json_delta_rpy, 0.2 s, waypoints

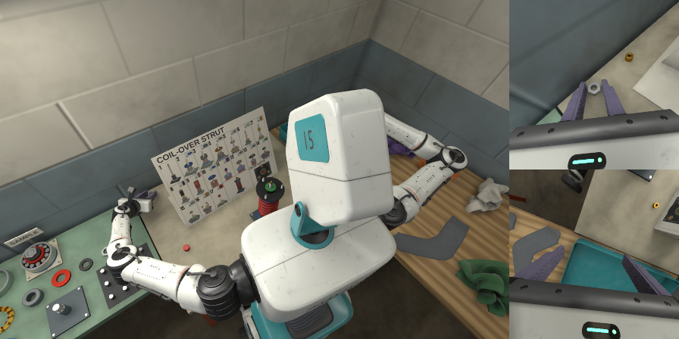R 361 -394 1028, 0 0 -100, 91 42 0, 128. L 688 392 799, 69 -37 -63, -47 -88 0, 34. Base. Camera -102 238 1856, 54 -27 -80, -42 -91 2

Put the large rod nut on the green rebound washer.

{"right": {"position": {"x": -0.2, "y": -0.1, "z": -0.1}}, "left": {"position": {"x": 0.4, "y": 0.6, "z": 0.2}, "grip": 0.11}, "base": {"forward": 0.0, "left": 0.1, "turn_left": 0.0}}
